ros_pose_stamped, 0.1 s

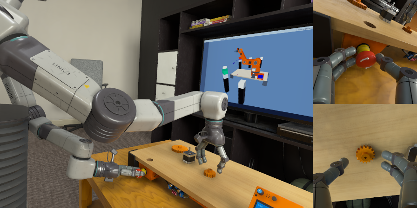R 810 -404 124, 8 2 -100, 0 100 2, 62, tips 0 -40 146, 12 39 146, -12 39 146. L 623 -194 36, 95 -20 -24, -11 -93 35, 35, tips 0 27 146, 12 -25 147, -12 -25 147. Camera 245 -847 447, 56 81 -16, 83 -56 6
right_pose: {position: {x: 0.8098, y: -0.4043, z: 0.1239}, orientation: {x: -0.001, y: 0.999, z: 0.008, w: 0.038}}
right_gripper: {position: 0.0615}
right_thumb: {thumb_x: 0.0000, thumb_y: -0.0397, thumb_z: 0.1455}
right_index: {index_x: 0.0115, index_y: 0.0389, index_z: 0.1462}
right_middle: {middle_x: -0.0115, middle_y: 0.0389, middle_z: 0.1462}
left_pose: {position: {x: 0.6231, y: -0.1945, z: 0.0358}, orientation: {x: 0.785, y: 0.063, z: 0.591, w: 0.177}}
left_gripper: {position: 0.0350}
left_thumb: {thumb_x: 0.0000, thumb_y: 0.0274, thumb_z: 0.1457}
left_index: {index_x: 0.0115, index_y: -0.0247, index_z: 0.1466}
left_middle: {middle_x: -0.0115, middle_y: -0.0247, middle_z: 0.1466}

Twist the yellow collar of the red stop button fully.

right_pose: {position: {x: 0.8101, y: -0.4045, z: 0.1133}, orientation: {x: -0.001, y: 0.999, z: 0.007, w: 0.038}}
right_gripper: {position: 0.0619}
right_thumb: {thumb_x: 0.0000, thumb_y: -0.0400, thumb_z: 0.1455}
right_index: {index_x: 0.0115, index_y: 0.0393, index_z: 0.1463}
right_middle: {middle_x: -0.0115, middle_y: 0.0393, middle_z: 0.1463}
left_pose: {position: {x: 0.6233, y: -0.1936, z: 0.0350}, orientation: {x: 0.785, y: 0.063, z: 0.591, w: 0.176}}
left_gripper: {position: 0.0317}
left_thumb: {thumb_x: 0.0000, thumb_y: 0.0289, thumb_z: 0.1455}
left_index: {index_x: 0.0115, index_y: -0.0196, index_z: 0.1466}
left_middle: {middle_x: -0.0115, middle_y: -0.0197, middle_z: 0.1466}
